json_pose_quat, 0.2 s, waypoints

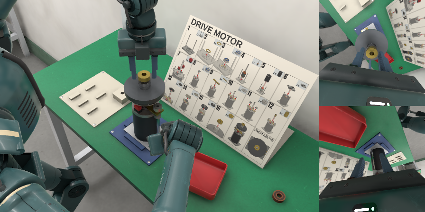R 418 -158 916, 10 57 -82, -99 17 0, 44. L 421 -25 1054, 1 -1 -100, 92 -39 1, 41. Base. Camera 186 -603 1587, 30 62 -73, 90 -43 0
{"right": {"position": [0.418, -0.158, 0.916], "rotation": [0.230, -0.614, 0.729, 0.196], "gripper": 0.044}, "left": {"position": [0.421, -0.025, 1.054], "rotation": [0.005, 0.833, 0.554, 0.002], "gripper": 0.041}, "base": [0.000, 0.000, 0.000]}

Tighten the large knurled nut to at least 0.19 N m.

{"left": {"rotation": [0.002, 0.693, 0.721, -0.003], "gripper": 0.001}}
